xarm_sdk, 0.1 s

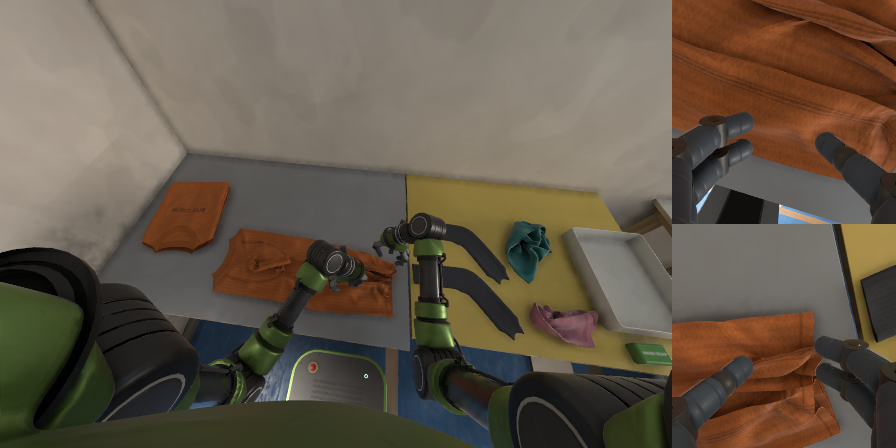R 500 -126 87, -1 -3 -100, -26 -97 4, 47, tips 0 -33 146, 12 32 147, -12 32 147. L 376 14 87, -1 4 -100, 27 -96 -4, 47, tips 0 33 146, 12 -31 147, -12 -31 147. Base. Head 8 56. Camera 103 10 854, 55 8 -83, 14 -99 0
right.set_servo_cartesian([500.0, -126.0, 87.0, 178.0, 0.2, -14.8])
right.set_gripper_position(319)
right.move_thumb(0.0, -32.7, 145.7)
right.move_index(11.5, 31.6, 146.8)
right.move_middle(-11.5, 31.9, 146.8)
left.set_servo_cartesian([376.1, 13.5, 86.8, -177.8, -0.2, 15.5])
left.set_gripper_position(319)
left.move_thumb(0.0, 33.0, 145.8)
left.move_index(11.5, -31.4, 146.7)
left.move_middle(-11.5, -31.4, 146.8)
base.move(0.0, 0.0, 0.0)
head.move(8.1, 56.0)

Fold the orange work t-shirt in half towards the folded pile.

right.set_servo_cartesian([504.4, -107.5, 86.3, 178.1, 0.2, -14.8])
right.set_gripper_position(320)
right.move_thumb(0.0, -33.0, 145.7)
right.move_index(11.5, 31.5, 146.8)
right.move_middle(-11.5, 31.8, 146.8)
left.set_servo_cartesian([376.3, 13.5, 86.7, -177.8, -0.2, 15.5])
left.set_gripper_position(322)
left.move_thumb(0.0, 32.9, 145.8)
left.move_index(11.5, -31.6, 146.7)
left.move_middle(-11.5, -31.7, 146.8)
base.move(-3.6, -14.2, 0.0)
